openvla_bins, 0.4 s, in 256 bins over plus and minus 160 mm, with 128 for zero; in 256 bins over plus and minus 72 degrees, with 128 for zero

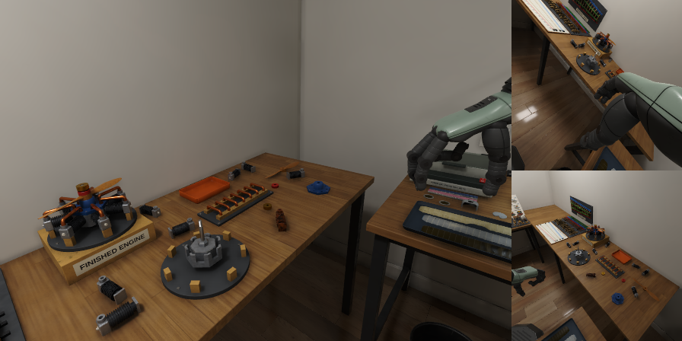R 369 23 498, 5 92 38, -93 -10 35, 89, tips 20 2 149, 31 110 150, 8 110 150, -14 48 80. Base. Camera 475, -5 -92 -38

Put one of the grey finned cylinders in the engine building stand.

128 128 128 128 128 128 200 128 128 128 128 128 128 128 128 128 128 128 128 162 128 126
